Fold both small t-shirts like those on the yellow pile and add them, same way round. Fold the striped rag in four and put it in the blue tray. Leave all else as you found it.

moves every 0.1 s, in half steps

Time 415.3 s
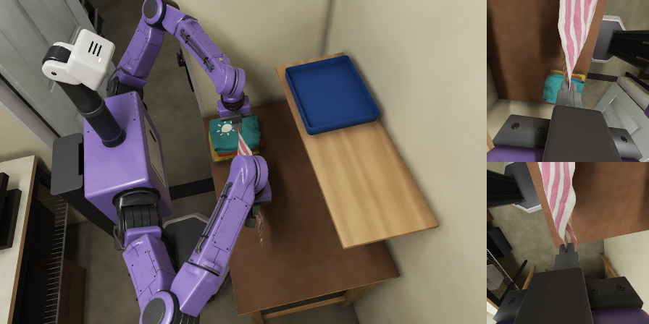C558 R490713344500600500599500516002e451668271 L478713417500600500401500484002e426644481

R484540491 L480538504e504512516
R484540491 L480538504e503512514
R484538491 L482540505e501510511
R488540490 L487540505e505512509
R492542493 L490542503e509512504
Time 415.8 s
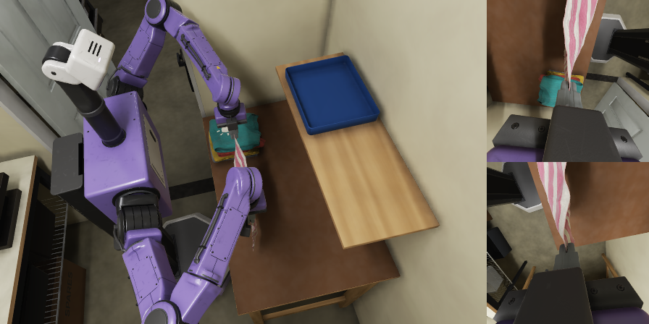C558 R486722342500600500599500516002e449674268 L474722418500600500401500484002e427647484

R495544496 L495542503e512514505
R499542498 L497544504
R504540498501500497500 L502542504
R506540499 L506540503501500497500
R514536501502500495500 L515536503502500495500
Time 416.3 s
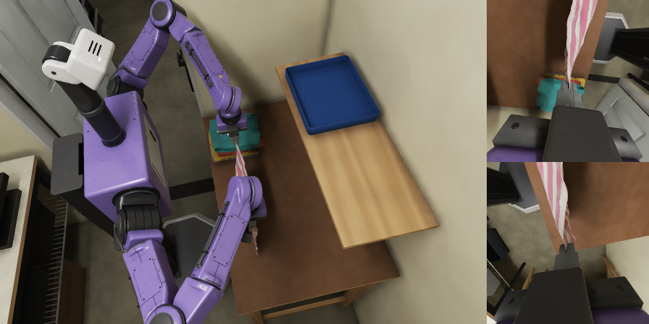C558 R487731341501600500599499516002e449679266 L474730418500600500401500484002e429650484

R524534503501500493500 L522534504501498493500
R532530505502500490500 L530532505500498491500
R532532505502500490500 L533530507502500490500
R532530505502500492500 L533530507502500490500
R532530505502500490500 L532530505502500490500e517520498
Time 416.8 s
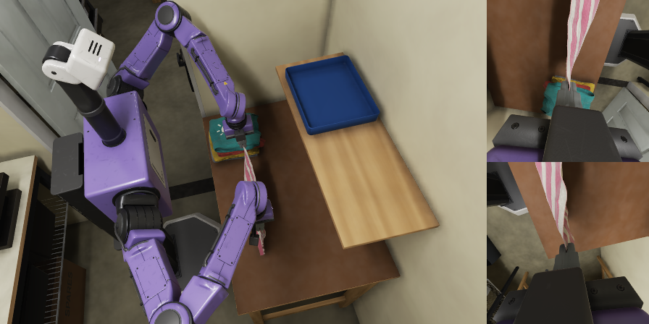C558 R494739342507600501598493516002e451679267 L481739419507600501402507484002e433653483

R534530504502500490500 L532530505502500490500
R533530507502500487500 L532530505502500490500
R535528506502500487500 L535528506501500488500
R535526506502500487500 L535528506502500487500
R537526505502500487500 L535528506501500486500
